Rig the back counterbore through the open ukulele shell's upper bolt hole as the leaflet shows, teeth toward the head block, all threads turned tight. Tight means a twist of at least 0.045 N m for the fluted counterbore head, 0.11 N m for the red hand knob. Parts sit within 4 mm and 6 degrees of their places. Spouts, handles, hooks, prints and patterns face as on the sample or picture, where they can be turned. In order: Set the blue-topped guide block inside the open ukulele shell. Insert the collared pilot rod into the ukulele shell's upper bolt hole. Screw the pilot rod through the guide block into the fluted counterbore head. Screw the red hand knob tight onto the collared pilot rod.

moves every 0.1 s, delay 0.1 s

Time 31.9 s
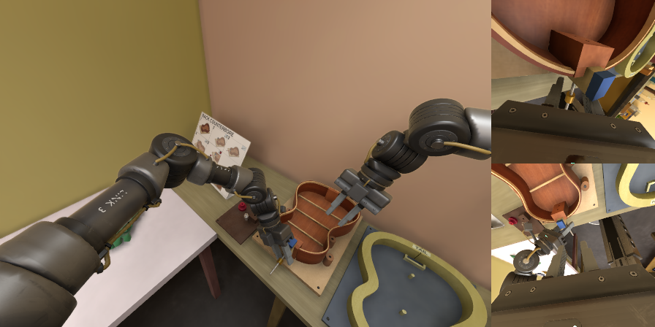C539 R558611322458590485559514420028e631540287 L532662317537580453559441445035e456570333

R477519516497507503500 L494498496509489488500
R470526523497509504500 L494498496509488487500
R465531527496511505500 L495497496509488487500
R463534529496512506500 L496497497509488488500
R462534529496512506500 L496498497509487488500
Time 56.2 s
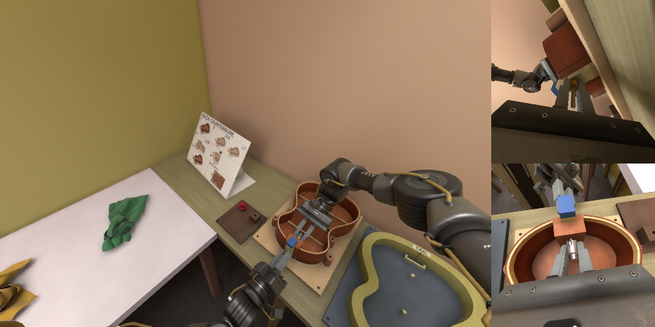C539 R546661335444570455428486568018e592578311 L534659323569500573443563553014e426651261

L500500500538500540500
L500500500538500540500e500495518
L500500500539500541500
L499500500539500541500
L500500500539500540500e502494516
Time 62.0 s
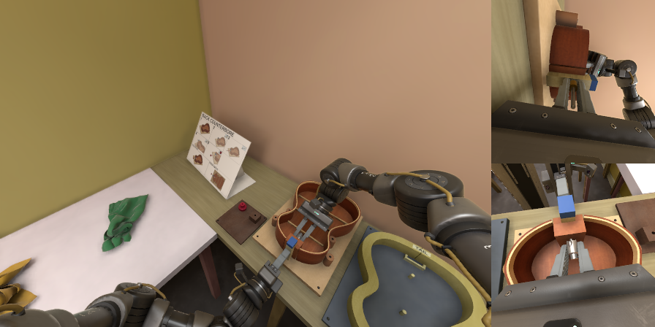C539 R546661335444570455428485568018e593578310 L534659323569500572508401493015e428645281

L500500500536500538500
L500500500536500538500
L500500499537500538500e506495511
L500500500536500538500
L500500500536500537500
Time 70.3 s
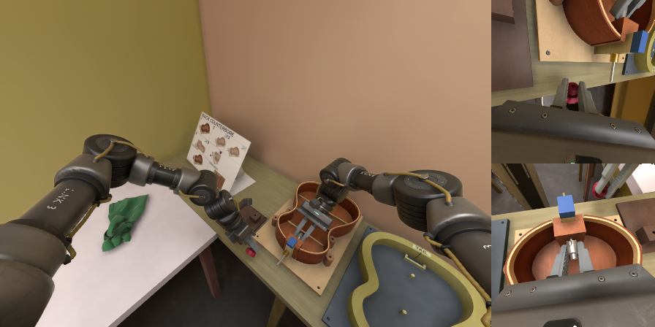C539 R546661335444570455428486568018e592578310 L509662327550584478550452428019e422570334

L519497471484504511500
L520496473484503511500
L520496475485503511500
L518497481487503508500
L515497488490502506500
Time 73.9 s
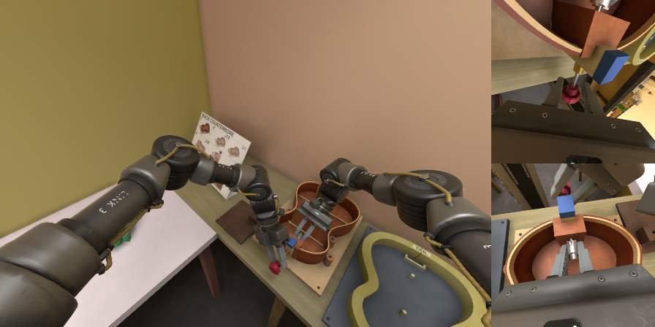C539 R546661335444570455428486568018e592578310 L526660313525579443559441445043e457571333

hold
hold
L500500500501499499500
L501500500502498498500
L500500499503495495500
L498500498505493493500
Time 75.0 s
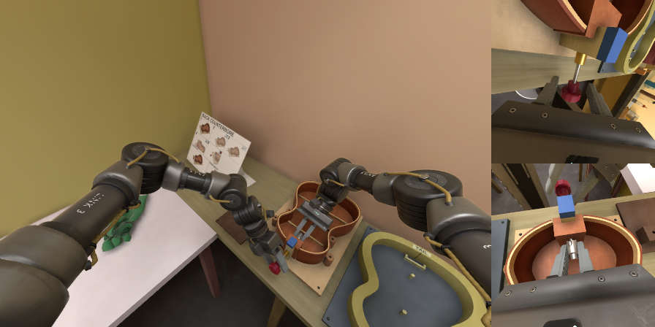C539 R546661335444570455428486568018e592578310 L526660311548579462558439446054e436577334

L497499497509488488500
L498499498509488488500
L499500498509488488500
L499500498509488488500
L499500498509487488500
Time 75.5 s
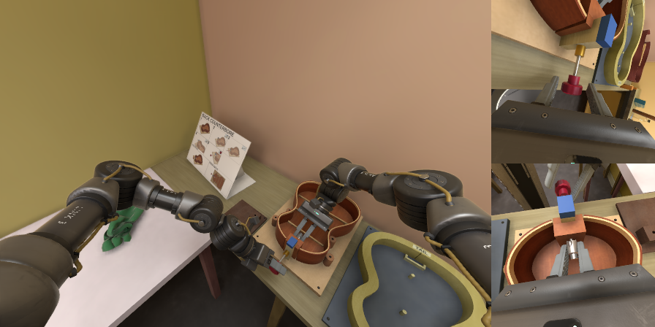C539 R546661335444570455428486568018e592578310 L525660310570570487556435448054e418588329

L499499499509487488500
L499499500509487488500
L500499501509487488500
L501499501509487488500e487541468
L501499502509487489500
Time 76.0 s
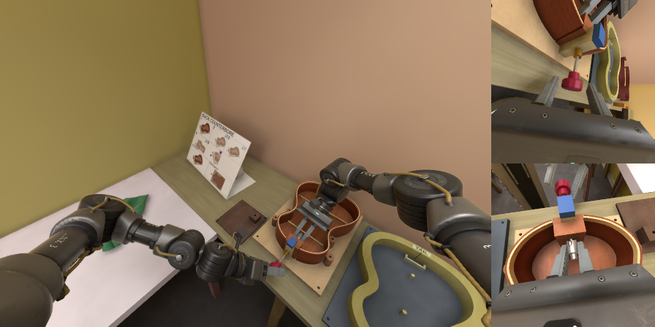C539 R546661335444570455428486568018e592578310 L524660309583554515553432450054e406607317

L501499502509486489500
L501499502510486488500
L501499502510486488500
L501499502510486489500
L502498502510486490500
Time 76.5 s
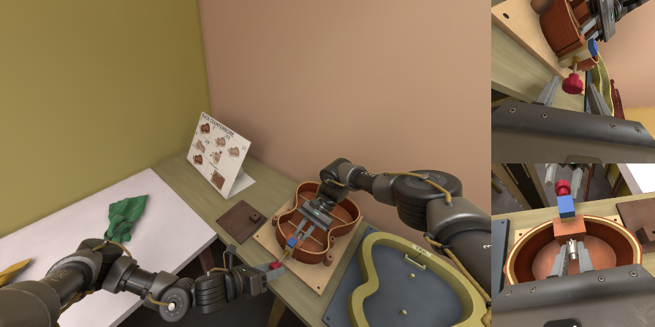C539 R546661335444570455428486568018e592578310 L524659311584533543552430451054e405628298

L502498502511486490500
L502498503511486490500
L501498502510487491500
L501498502509489492500
L501499501506492494500
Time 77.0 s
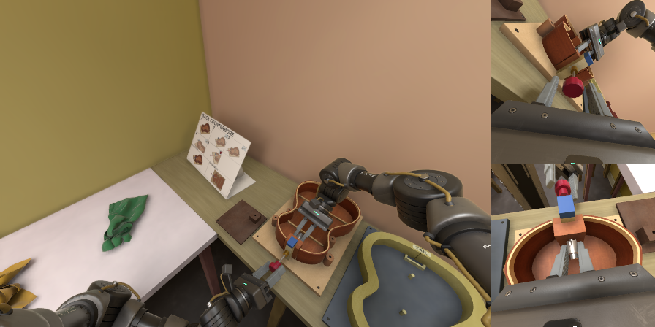C539 R546661335444570455428486568018e592578310 L524659312574509566552430452054e413643279

L501499500504495496500
hold
L500500500501499499500
hold
hold
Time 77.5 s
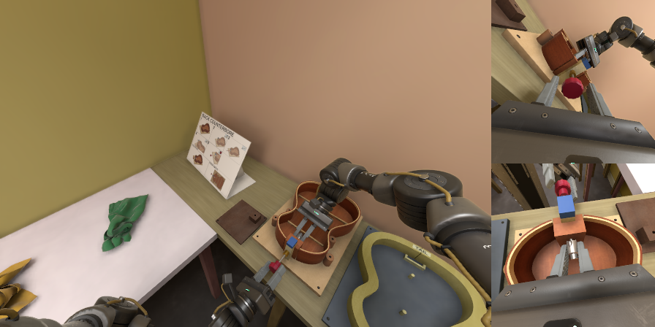C539 R546661335444570455428486568018e592578310 L525659312569500572552430451054e418646273

hold
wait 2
L500500500496500496492
L500501500491500491500e500500500
L499501499484500484500
L500501499477500476500
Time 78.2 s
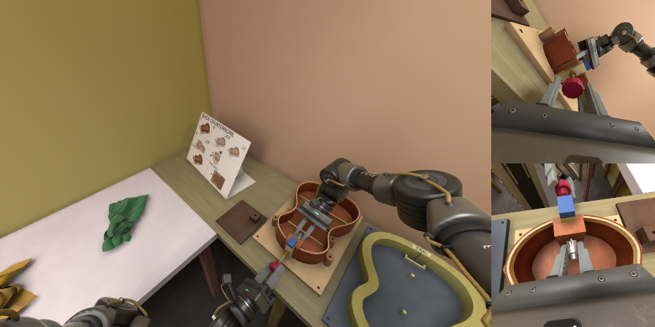C539 R546661335444570455428486568018e592578310 L525659312569500573545421458046e418647273

L500500500470500468500
L500500500464500463500e498502492
L499500500461500460500
L500500500461500459500
L500500500462499459500e498503488
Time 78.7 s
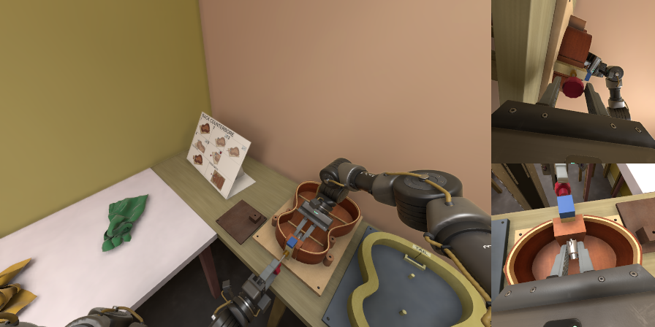C539 R546661335444570455428486568018e592578310 L524659312569501573486402515046e417648268

L500500499461500459500
L500500500461500459500
L499500500461500459500
L499500500461500459500e499503489
L500500500461500459500
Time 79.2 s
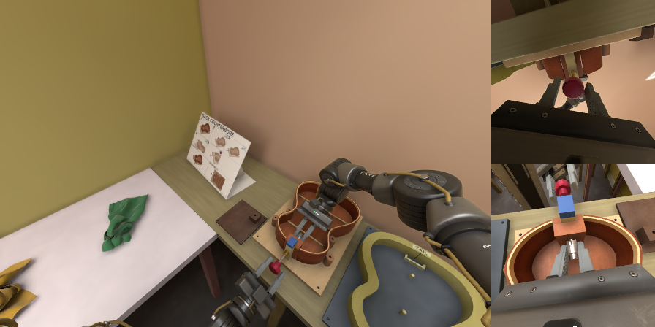C539 R546661335444570455428486568018e592578310 L525659312569500573432466565046e416649261

L500500500461500459500
L500500500461500459500e500502488
L500500500461500459500
L500499500461499459500
L500499499461499459500e501502487
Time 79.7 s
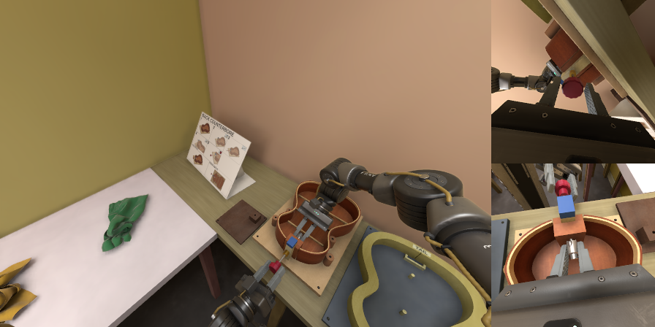C539 R546661335444570455428486568018e592578310 L524659312569501572439555558046e416651255

L500500499461500458500
L500500500461500458500
L500500500461500459500
L500500500461500459500e502501487
L499500500461500459500
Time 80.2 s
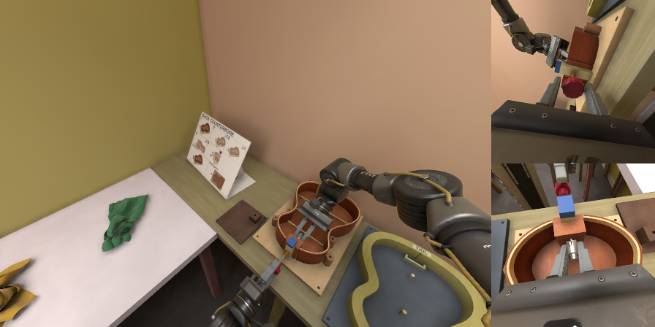C539 R546661335444570455428486568018e592578310 L525659312569501573509599490046e417652247

L500500500461500459500
L500500500462499460500e504501487
L500500500467499465500
L500500500474500472485
L500500500484500482500
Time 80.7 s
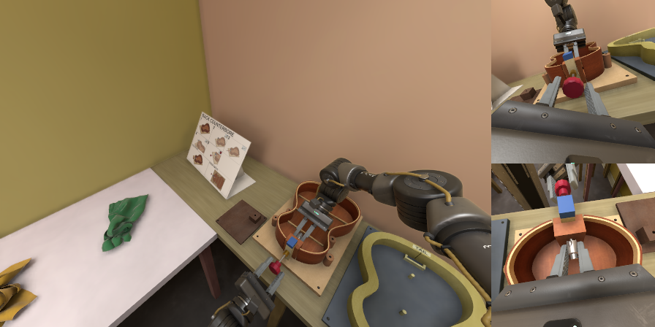C539 R546661335444570455428486568018e592578310 L524659312569501573564547439046e418652241

L500500500492500491500
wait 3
L500500500500500500495
hold
hold
L500500500510500511500
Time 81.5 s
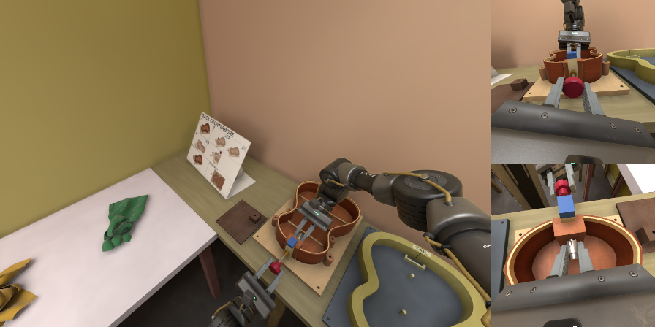C539 R546661335444570455428486568018e592578310 L525659312569500573569532435035e419652239

L500500500521500523500
L500500500531500533500e496499514
L500500500536500538500
L500500500538501541500
L500500500539501542500
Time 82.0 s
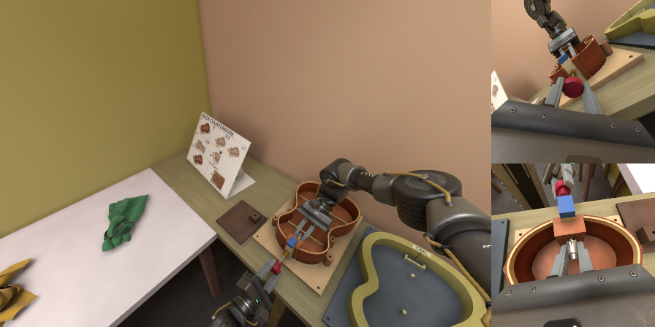C539 R546661335444570455428486568018e592578310 L525659312568500573539585463035e418652243

L500500500539500542500e497499516
L500500500540500542500
L500500500540500542500
L500500500539500542500
L500500500538500541500e498498515
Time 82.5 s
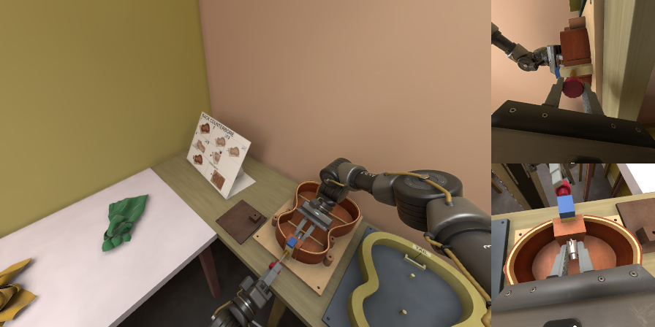C539 R546661335444570455428486568018e592578310 L525659312569500573466589532035e416651250

L500500500539500542500
L500500500539500542500
L500500500539500542500e500497514
L500500500539500541500
L500500500539500541500
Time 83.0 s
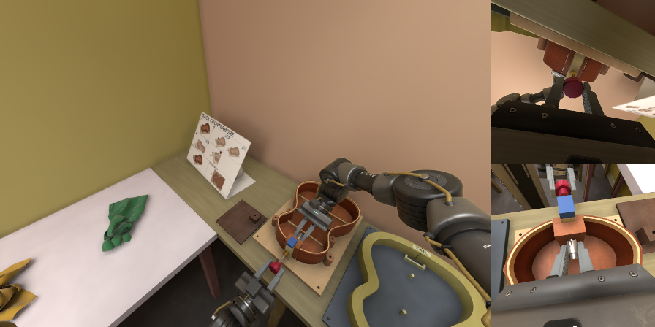C539 R546661335444570455428486568018e592578310 L525659312569500573427505569035e416650258

L500500500539500542500
L500500500539500542500e501497515
L500500500539500541500
L500500500539500542500
L500500500540500542500
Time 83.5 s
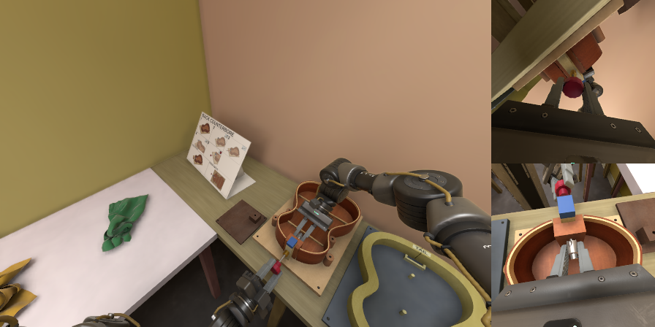C539 R546661335444570455428486568018e592578310 L525659312569500573460417539035e416649265

L500500500540500542500e503497514
L499500500540500542500
L500500500539500542500
L500500500539500541500
L500500500540500542500e504496512
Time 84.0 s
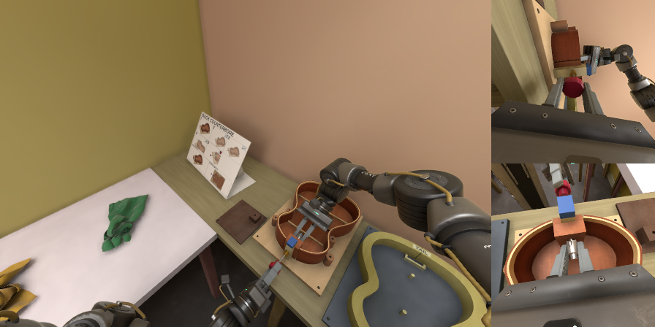C539 R546661335444570455428486568018e592578310 L525659312569501573532410471035e418647271

L500500500539500541500
L500500500538500540500
L500500499534500536500
L500500499528500529500e503497509
L499500499516500517500
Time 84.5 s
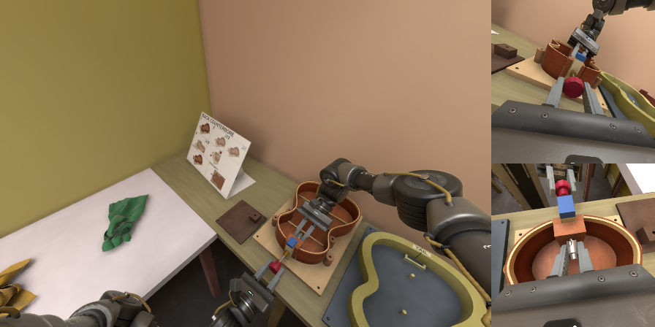C539 R546661335444570455428486568018e592578310 L525659312568500573572483433035e420646276

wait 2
L500500500
L500500500500500500510
hold
L500500500498500498500
L499500499489500489500
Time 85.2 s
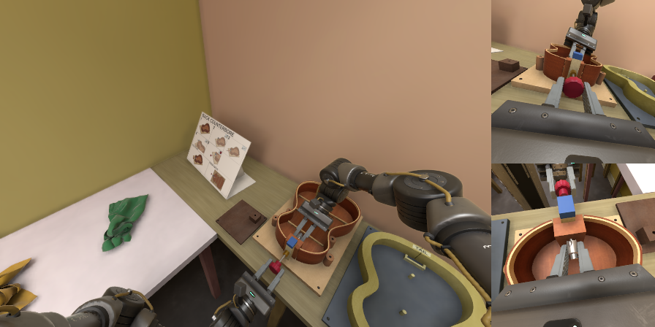C539 R546661335444570455428486568018e592578310 L525659312568500573573497432035e421645277

L499500500480500479500
L500500500471500469500
L500500500466500464500e497502493
L500499500464500462500
L500499500463500460500
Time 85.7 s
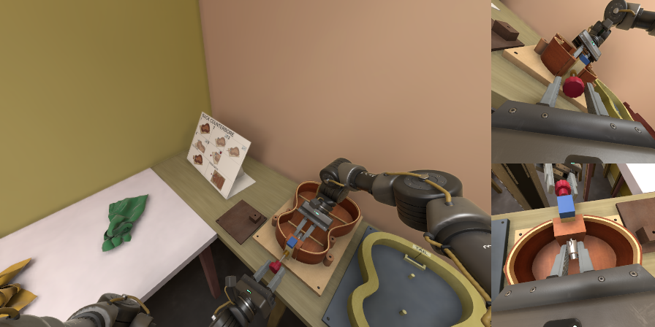C539 R546661335444570455428486568018e592578310 L524659312569501573561444443045e419646274

L500500499462500460500
L500500499463500461500e497503491
L500500500463500461500
L500500501462500460500
L500500500462500461500e498503489
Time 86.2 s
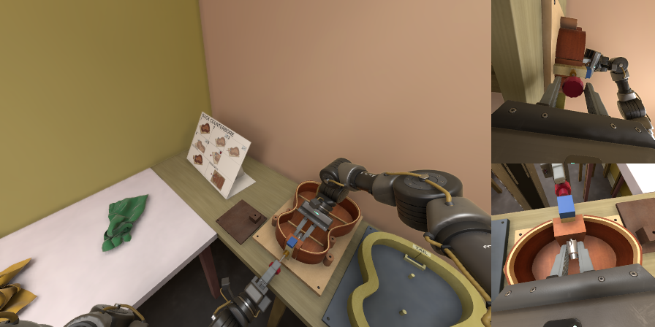C539 R546661335444570455428486568018e592578310 L525659312569500573500400500045e417648269

L500500500463499461500
L500500500463499461500
L500500500463500461500e498502490
L499500500463500460500
L499500500463500460500
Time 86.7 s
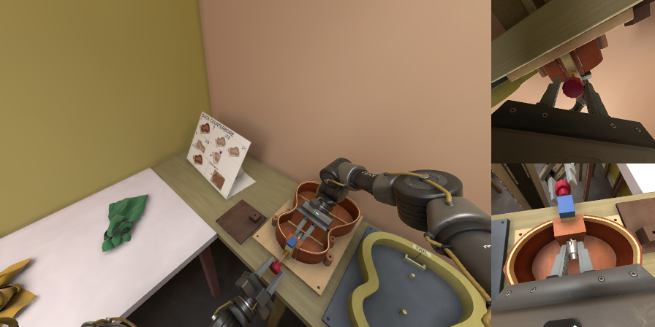C539 R546661335444570455428486568018e592578310 L525659312569501573440445557045e416649263

L500500499462500460500e499502489
L500500499463500461500
L500500500463500461500
L500500500463500461500
L500499500463500460500e500501489
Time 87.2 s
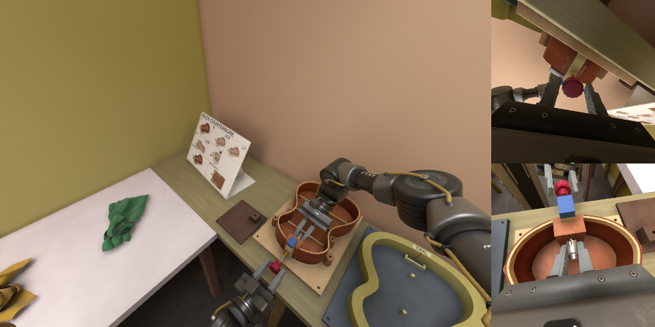C539 R546661335444570455428486568018e592578310 L524659312569501573433539563045e416650256

L500500500463500460500
L500500500463500461500
L500500500463500461500
L500499500463500460500e502502488
L500500500462500460500
